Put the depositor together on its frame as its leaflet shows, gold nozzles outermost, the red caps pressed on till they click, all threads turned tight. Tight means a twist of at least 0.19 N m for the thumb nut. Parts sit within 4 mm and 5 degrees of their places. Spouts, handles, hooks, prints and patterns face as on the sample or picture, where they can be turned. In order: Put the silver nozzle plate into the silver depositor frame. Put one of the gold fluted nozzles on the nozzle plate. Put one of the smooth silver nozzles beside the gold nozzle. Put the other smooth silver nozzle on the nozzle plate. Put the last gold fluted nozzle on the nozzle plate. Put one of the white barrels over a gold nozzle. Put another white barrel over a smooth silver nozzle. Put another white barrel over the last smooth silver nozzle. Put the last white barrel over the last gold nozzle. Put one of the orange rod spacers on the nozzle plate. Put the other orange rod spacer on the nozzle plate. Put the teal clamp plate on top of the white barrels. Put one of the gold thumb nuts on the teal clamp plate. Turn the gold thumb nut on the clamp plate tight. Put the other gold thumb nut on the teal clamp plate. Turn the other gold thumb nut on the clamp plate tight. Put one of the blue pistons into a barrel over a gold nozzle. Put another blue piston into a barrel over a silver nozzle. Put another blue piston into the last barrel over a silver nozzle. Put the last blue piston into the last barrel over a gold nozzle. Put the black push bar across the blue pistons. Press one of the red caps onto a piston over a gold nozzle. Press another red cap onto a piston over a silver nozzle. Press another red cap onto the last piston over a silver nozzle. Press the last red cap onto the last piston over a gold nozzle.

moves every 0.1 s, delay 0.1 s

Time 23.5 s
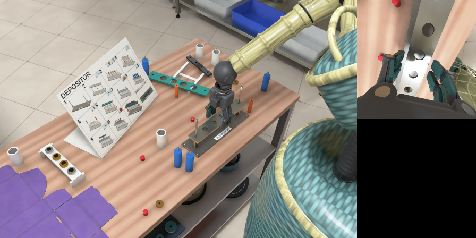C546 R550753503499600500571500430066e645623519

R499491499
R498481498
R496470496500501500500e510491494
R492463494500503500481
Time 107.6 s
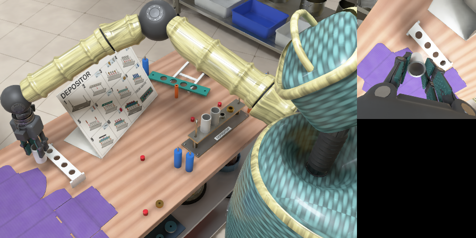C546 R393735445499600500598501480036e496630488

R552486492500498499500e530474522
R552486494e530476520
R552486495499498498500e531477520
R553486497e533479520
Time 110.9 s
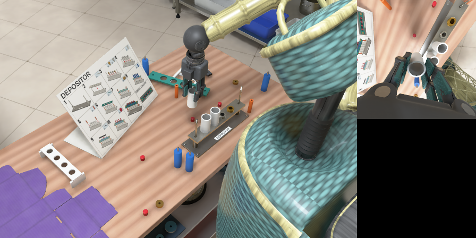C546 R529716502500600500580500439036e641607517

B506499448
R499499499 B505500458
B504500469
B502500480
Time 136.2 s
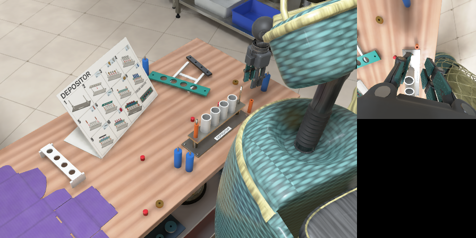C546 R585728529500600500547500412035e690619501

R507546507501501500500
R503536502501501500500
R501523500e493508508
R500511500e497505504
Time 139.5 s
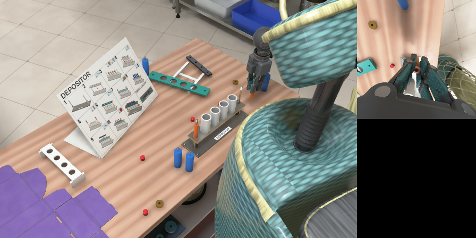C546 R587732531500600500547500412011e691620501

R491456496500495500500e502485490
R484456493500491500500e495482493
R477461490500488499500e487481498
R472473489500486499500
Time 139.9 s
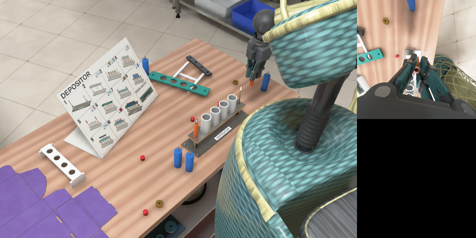C546 R580713528500600501558501419011e689613498

R472486490499486500500
R480494492499489500500
R488499495500493501500
R495501497500497501500
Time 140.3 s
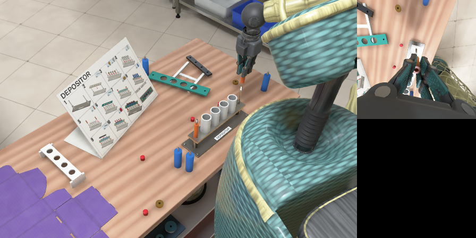C546 R571709525500600500571500429011e681608500

hold
hold
R503503504
R506507507
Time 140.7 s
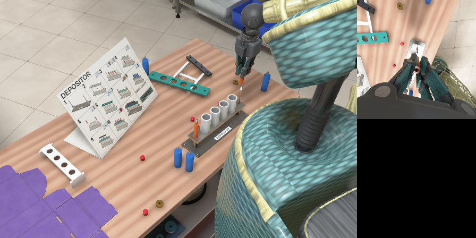C546 R571710525500600500571500430011e681609500

R505512506
R502515503e499508505
R500514501e498507505
R500512500e498505504
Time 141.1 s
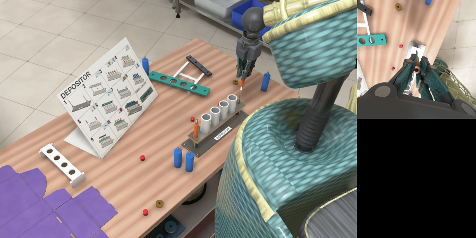C546 R573716527500600500571500430011e681612502

R500510499e497502503
R500510500e497503503
R499510500e498504504
R499509499e498503503
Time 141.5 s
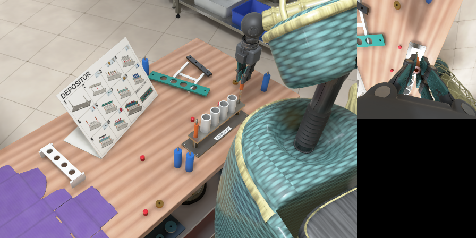C546 R573721527500600500571500430011e680613504

R500505499e499501501
Re500503501
hold
hold
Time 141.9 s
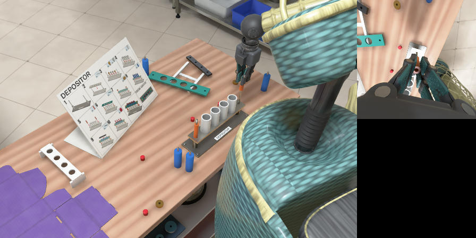C546 R573721527500600500571500430011e680613504

R501503499
R501501498
hold
R501501499
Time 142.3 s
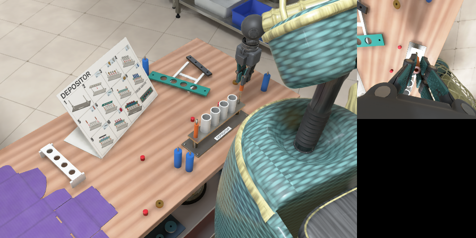C546 R573721527500600500571500430011e681613504

R501500499500499499500
R500500499
R500501499
R499502500
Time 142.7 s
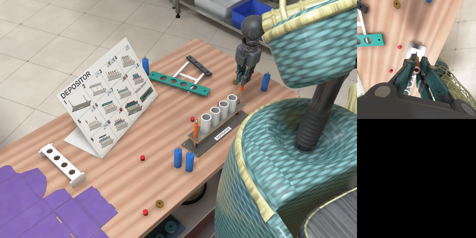C546 R573722527500600500572500430011e680613504

hold
hold
hold
R500507500
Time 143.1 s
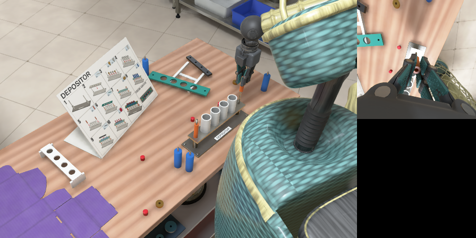C546 R573722527500600500572500430011e680613504

R500516500
R500524500e495509508
R500528500e493511509
R500528500e492510509
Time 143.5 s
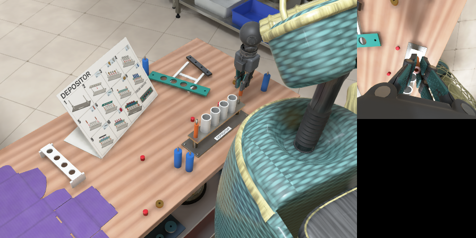C546 R573732527500600500572500430011e677617507

R499525499e492510509
R499518499e495505506
R500512500
R500504500
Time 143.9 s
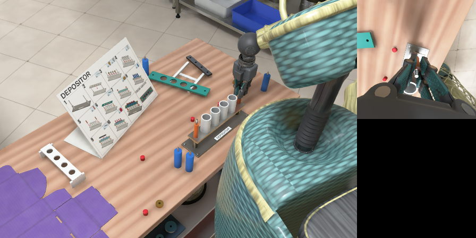C546 R573740527500600500572500430011e675620510

hold
hold
R500500500500500500520
hold
hold
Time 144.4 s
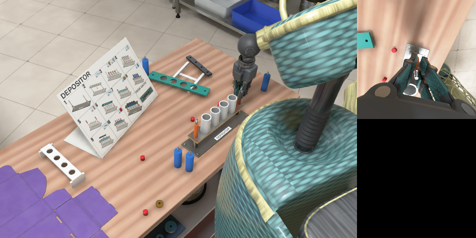C546 R573740527500600500572500430016e675620510

hold
hold
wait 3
R499491499
R499481499
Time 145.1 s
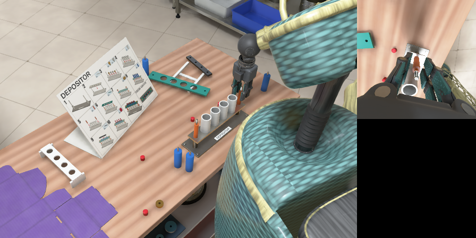C546 R573740527500600500572500430031e675619510

R500470499e510492491
R498465500500501500536
R491465506500505500500
R483471512500509500500
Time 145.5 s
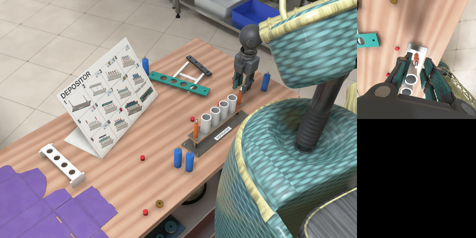C546 R572727527500600500571500429034e677614506

R473484518500514500500
R467498522500517500500e463493513
R464509524500519500500e457498516
R465514525500519500500e457501516
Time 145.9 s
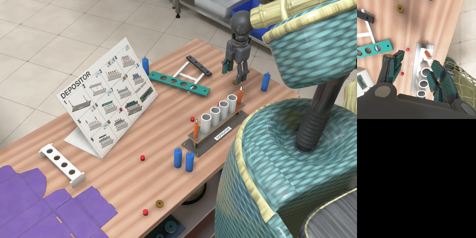C546 R561722536500600500553500415067e663610510

R465515524500519501500e457503515
R465515524501519501500e457504514
R465516524501519500500e457507513
R464516525501519500500
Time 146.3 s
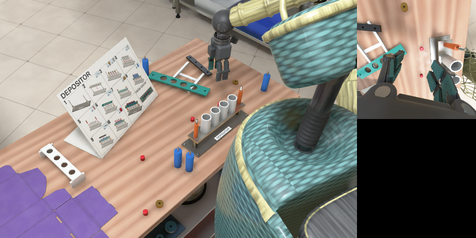C546 R546729546501600500527500404067e643612517

R465516524501519501500
R465517524501519501500
R465519525501519501500e459515509
R465520525501519501500e459519509
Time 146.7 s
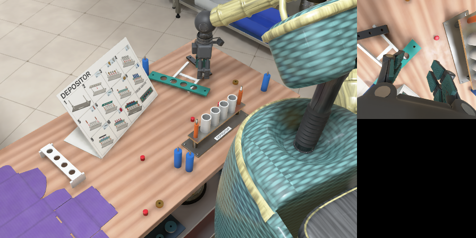C546 R530736557501600499499499400067e624617521

R465523525501519500500e458522508
R466526524501519500500
R468530522501517501500
R473532519501514501500
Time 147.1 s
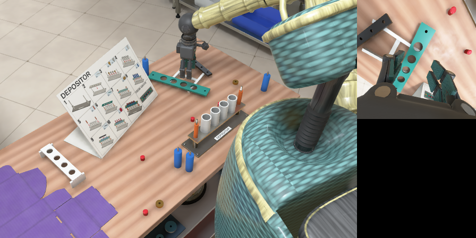C546 R515746568501600499470500404067e606627525

R484528512501509500500
R493520506501505500500
R498510502
R500503500501500501500
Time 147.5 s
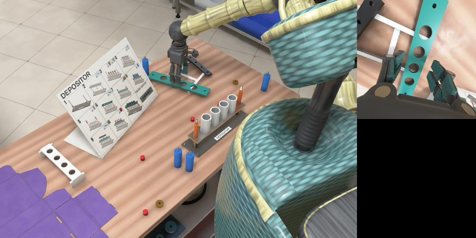C546 R509757572501600499459500409067e598634525

hold
hold
R500505500
R501510499e500507502
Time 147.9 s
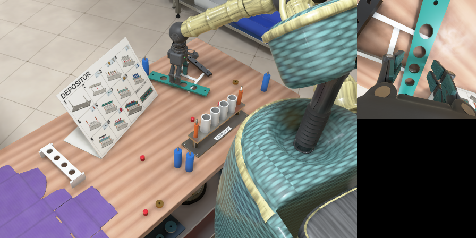C546 R509758572500600500459500409067e599634526

R501514499e499510503
R500514500e498509502
R500511500e497508502
R500508499
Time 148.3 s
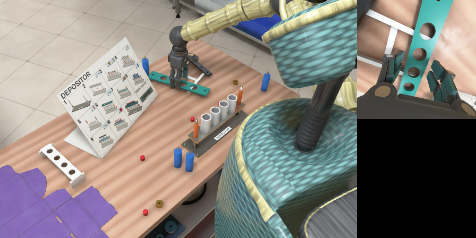C546 R509763572500600500459500409067e598638527

R500504499
hold
hold
R500500500500500500460
